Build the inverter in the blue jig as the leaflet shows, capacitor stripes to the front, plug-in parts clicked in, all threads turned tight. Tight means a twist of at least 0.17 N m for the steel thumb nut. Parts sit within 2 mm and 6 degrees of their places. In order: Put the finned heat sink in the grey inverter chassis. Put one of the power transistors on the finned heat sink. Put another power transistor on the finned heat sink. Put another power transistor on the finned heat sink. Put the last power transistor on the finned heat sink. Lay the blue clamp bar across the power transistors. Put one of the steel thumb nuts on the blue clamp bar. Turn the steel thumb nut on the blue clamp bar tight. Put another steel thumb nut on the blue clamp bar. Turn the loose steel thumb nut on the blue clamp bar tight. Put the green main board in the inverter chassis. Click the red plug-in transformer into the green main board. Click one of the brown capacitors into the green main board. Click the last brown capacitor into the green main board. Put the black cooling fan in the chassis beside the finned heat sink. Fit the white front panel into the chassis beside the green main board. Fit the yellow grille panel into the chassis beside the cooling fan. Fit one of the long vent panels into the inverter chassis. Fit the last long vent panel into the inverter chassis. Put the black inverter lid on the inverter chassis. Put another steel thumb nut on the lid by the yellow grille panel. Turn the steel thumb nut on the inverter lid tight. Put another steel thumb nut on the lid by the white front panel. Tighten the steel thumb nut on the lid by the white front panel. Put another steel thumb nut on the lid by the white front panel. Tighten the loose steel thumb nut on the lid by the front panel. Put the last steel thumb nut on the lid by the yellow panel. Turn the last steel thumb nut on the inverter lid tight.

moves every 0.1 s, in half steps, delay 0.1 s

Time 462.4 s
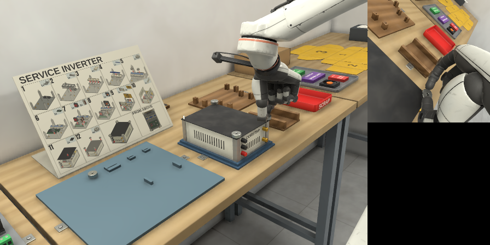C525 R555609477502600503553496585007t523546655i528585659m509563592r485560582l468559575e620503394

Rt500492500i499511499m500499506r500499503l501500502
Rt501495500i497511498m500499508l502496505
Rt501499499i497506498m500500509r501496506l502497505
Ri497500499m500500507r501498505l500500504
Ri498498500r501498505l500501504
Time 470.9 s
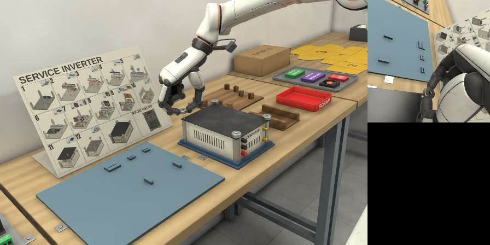C525 R494608489500600499406500467008t525545654i525585656m509564589r485561579l469560572e590518430

hold
R501500498
hold
R501500498
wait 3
R504500499
R504504499500502500500
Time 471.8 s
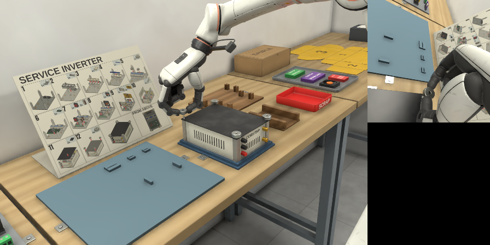C525 R494608489500600499406500467008t525545654i525585656m509564589r485561579l469560572e590518430

R502506501500506500500
R502506499500512500500
R502506499501518502500
R502504499501524502500
R504504499502532499500
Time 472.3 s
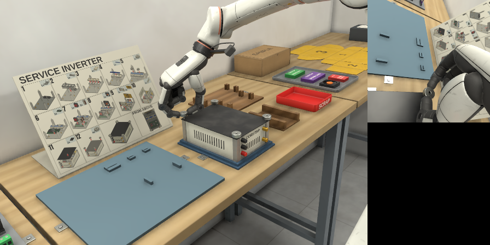C525 R494610489500600499403500476008t525545654i525585656m509564589r485561579l469560572e591517428

R504502499502534499500
R502500499502536501500
R502502499501534502500
R502500499500520500500
R502500499502506499500
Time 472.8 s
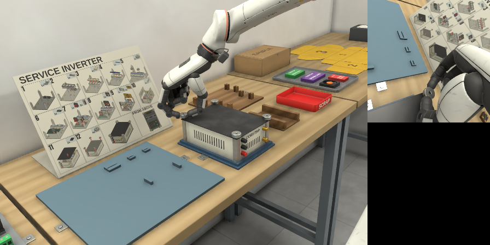C525 R495611489500600499400500508008t525545655i525585656m509564589r485561579l469560572e595512422

hold
hold
R502500499500512500500t500505498i501495498
R502498499500526500500t500502499i500498499
R504490499500524500500t500499500i500501500
